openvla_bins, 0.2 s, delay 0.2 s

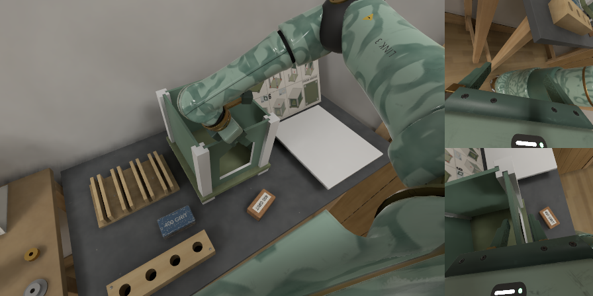R 54 -33 621, 51 29 81, 49 67 -55, 40. L -346 599 454, 23 -20 95, 91 -30 -28, 110. Base. Head -30 51. Camera 1516, 0 -63 -78

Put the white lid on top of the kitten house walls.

127 122 119 128 129 127 93 128 128 128 128 128 128 255 128 128 128 128 128
